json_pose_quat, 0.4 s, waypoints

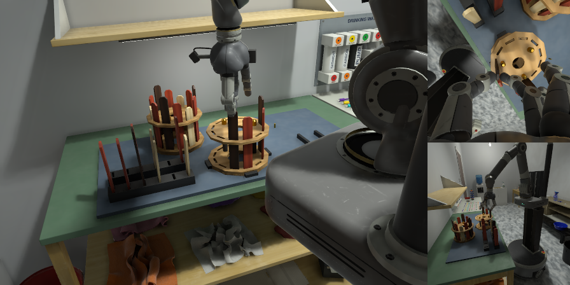R 499 -30 226, 6 -6 -100, 69 -72 8, 6, tips 0 -17 175, 30 94 176, 0 12 178, -30 103 173. Base. Camera -137 426 521, 76 -46 -46, -55 -84 -6
{"arm": {"position": [0.499, -0.030, 0.226], "rotation": [0.039, 0.926, 0.375, 0.016], "gripper": 0.006, "thumb": [0.000, -0.017, 0.175], "index": [0.030, 0.094, 0.176], "middle": [0.000, 0.012, 0.178], "ring": [-0.030, 0.103, 0.173]}, "base": [0.000, 0.000, 0.000]}

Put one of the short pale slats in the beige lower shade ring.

{"arm": {"position": [0.504, -0.008, 0.266], "rotation": [0.034, 0.965, 0.260, 0.007], "gripper": 0.026, "thumb": [0.000, -0.027, 0.175], "index": [0.030, 0.119, 0.162], "middle": [0.000, 0.024, 0.178], "ring": [-0.030, 0.121, 0.160]}}
